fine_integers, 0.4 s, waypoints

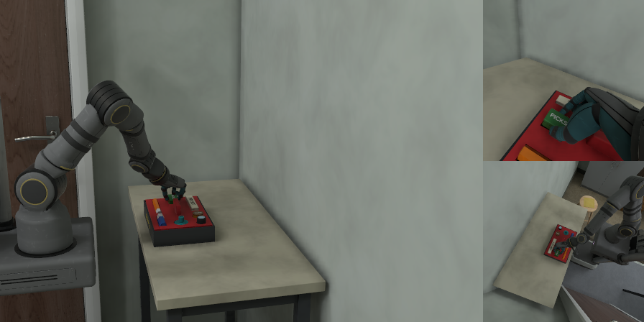R 424 309 66, -3 50 -87, 100 0 -3, 13, tips 13 21 104, 13 57 106, 5 38 53. Base. Camera 176 -1486 703, 24 93 -28, 97 -25 1
42394,30856,6623,-19241,-19074,-4826,1346,1293,2144,10435,1314,5694,10556,545,3807,5265,0,0,0

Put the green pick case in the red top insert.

42365,31064,6300,-19857,-19584,-4049,0,1374,3186,10210,1462,4600,10272,544,3758,5331,25,-97,-1
